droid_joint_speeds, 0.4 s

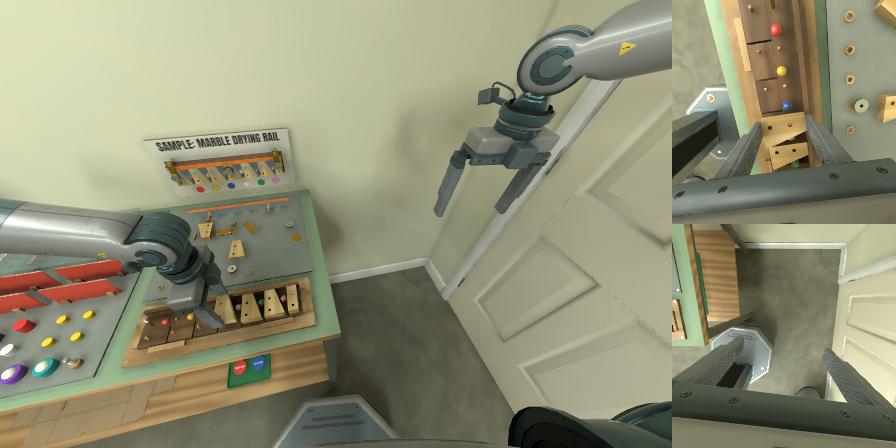R joints -26 135 29 122 -57 66 -133, 474 -322 277, 0 0 -100, 0 -100 0, 128. L joints 104 55 -121 142 -102 72 5, 393 261 62, 1 0 -100, 99 14 1, 69. Torso joints 727. Base. Camera 135 -6 598, 70 -5 -72, -7 -100 0

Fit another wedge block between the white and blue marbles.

[0.00, 0.00, 0.00, 0.00, 0.00, 0.00, 0.00, 0.00, -0.07, -0.01, -0.02, -0.02, -0.09, -0.02, 0.02, 0.54, 0.000, 0.000, 0.000, 0.000]
